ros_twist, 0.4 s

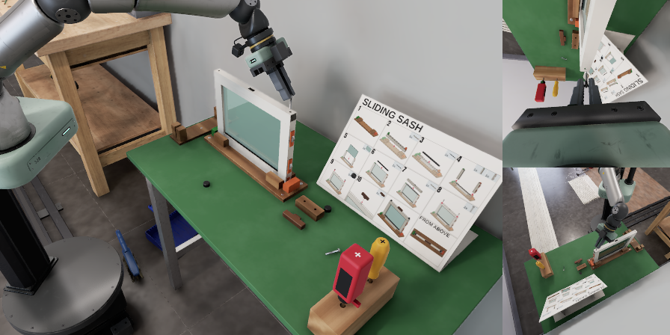R 775 123 297, 52 -25 -82, 43 90 0, 9. Base. Camera 834 -702 742, -14 76 -63, 98 18 0

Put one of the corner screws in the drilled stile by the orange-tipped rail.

twist: {linear: {x: 0.003, y: -0.003, z: -0.021}, angular: {x: 0.07, y: 0.04, z: 0.08}}
gripper: {position: 0.006}
cmd_vel: {linear: {x: 0.000, y: 0.000}, angular: {z: 0.000}}
